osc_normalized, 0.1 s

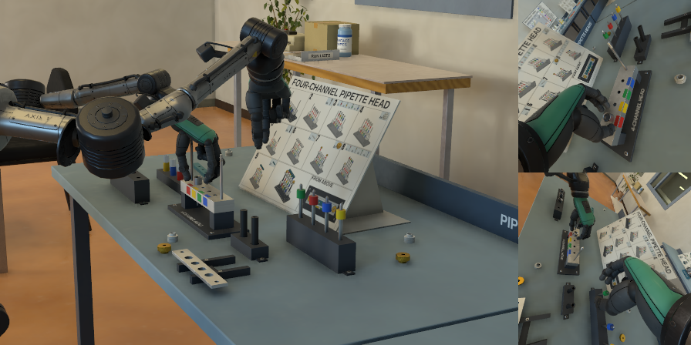R 612 -210 220, 1 1 -100, 49 87 1, 33, tips 15 23 124, 24 71 125, 6 71 125, -10 40 66, -22 39 60. L 591 56 89, 0 0 -100, -72 69 0, 32, tips 15 -23 125, 24 -70 125, 6 -71 126, -9 -40 65, -22 -40 58. Base. Camera -50 -1624 548, 41 88 -24, 91 -42 0

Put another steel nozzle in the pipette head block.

[0.000, 0.000, 0.000, 0.000, 0.000, 0.000, 0.31, 0.000, 0.000, 0.000, 0.000, 0.000, 0.000, 0.000, 0.000, 0.000, 0.000, 0.000, 0.000, 0.000, 0.000, 0.000, 0.001, 0.000, 0.048, 0.000, 0.000, 0.000, 0.33, 0.000, 0.000, 0.000, 0.000, 0.000, 0.000, 0.000, 0.000, 0.000, 0.000, 0.000, 0.000, -0.001, 0.007, 0.010, 0.000, 0.000, 0.000]
